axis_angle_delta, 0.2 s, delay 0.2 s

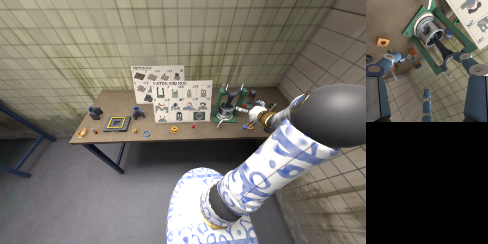R 488 -282 235, 81 -10 -57, 58 24 78, 117, tips 0 -66 147, 58 34 147, -58 33 147. Base. Camera 16 144 752, 63 -5 -77, -8 -100 0

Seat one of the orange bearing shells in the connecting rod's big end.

position: -0.3 -1.8 0.0; rotation: -0.34 0.85 0.41 2.4; gripper: 9.1; thumb: 0.0 0.9 0.0; index: -1.5 -0.8 0.0; middle: 1.6 -0.8 0.0
base: 0.0 0.0 0.0
